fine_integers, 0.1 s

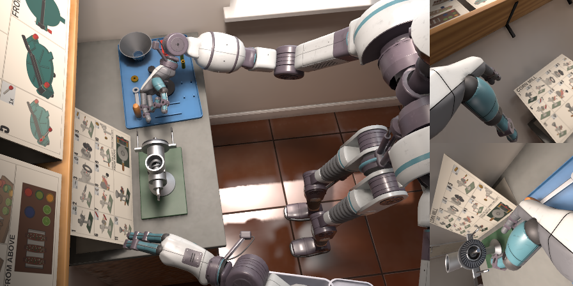R 710 -212 1018, -8 99 -15, 76 -4 -65, 39, tips 22 17 153, 21 98 155, 9 55 93. L 695 301 1216, 60 -22 -77, -72 26 -64, 119, tips 21 14 152, 30 -130 154, 6 -130 154. Base. Camera 571 515 2225, -4 -44 -90, -100 8 0
71046,-21245,101838,-15656,-7878,-5640,3855,2157,1745,15313,2134,9819,15471,876,5460,9292,69528,30063,121634,-15096,21569,-7842,11900,2138,1355,15193,2993,-12966,15358,580,-13018,15446,0,0,0

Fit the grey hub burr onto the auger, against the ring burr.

70786,-24566,101070,-16533,-9382,-5255,3307,2157,2145,15313,2137,9427,15474,877,5471,9258,69533,30095,121595,-15103,21571,-7836,11900,2133,1347,15195,2996,-12955,15362,580,-13006,15449,-5,-5,2
